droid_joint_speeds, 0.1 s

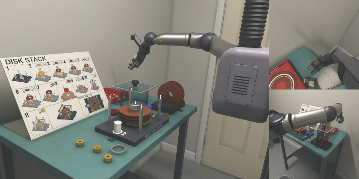R joints 112 49 67 71 87 60 -70, 673 -273 174, 40 52 -75, 36 -84 -40, 14, tips 13 26 104, 20 53 106, 5 52 105, -8 34 55. Torso joints 767. Base. Camera -22 748 388, 52 -81 -27, -83 -55 5

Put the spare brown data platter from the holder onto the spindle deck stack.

[-0.12, -0.11, 0.02, -0.27, 0.11, -0.05, -0.17, 0.83, 0.000, 0.000, 0.000, 0.000, 0.000, 0.000, 0.000, 0.000, 0.000, 0.000, 0.000, 0.000, 0.000, -0.186, 0.066, -0.01]
